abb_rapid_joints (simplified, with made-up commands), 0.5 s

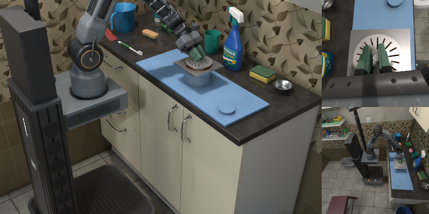R joints 6 20 117 109 -53 125, 478 -189 132, 13 -77 -62, -99 -16 1, 15. Torso joints 498. Base. Camera -567 -1389 965, 48 67 -56, 82 -58 0
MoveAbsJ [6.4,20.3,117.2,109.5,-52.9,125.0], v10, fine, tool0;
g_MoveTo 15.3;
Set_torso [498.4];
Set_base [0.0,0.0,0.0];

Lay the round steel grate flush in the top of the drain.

MoveAbsJ [6.3,21.4,117.7,107.9,-52.5,127.5], v20, fine, tool0;
g_MoveTo 9.3;
Set_base [0.1,0.0,0.0];
